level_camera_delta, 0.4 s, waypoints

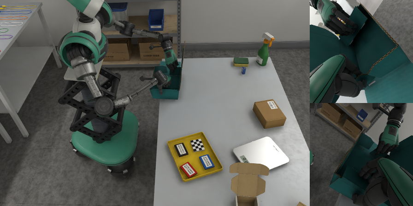R -23 1107 1256, 2 100 7, 13 -7 99, 45, tips 15 18 124, 21 77 125, 4 79 125, -13 75 121, -28 76 109. L 56 1124 1458, 34 94 -1, 2 0 100, 0, tips 16 -44 123, 16 -55 126, 6 -45 62, -10 -43 56, -22 -42 51. Base. Camera 1917, -4 70 72, 100 6 0

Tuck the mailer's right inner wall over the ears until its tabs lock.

R486497501495507499511t500494500i501506500m501502500r500508500l500507500 L501506501500500500500t505466480i508538476m500500500r500501500l500500500 B500500500
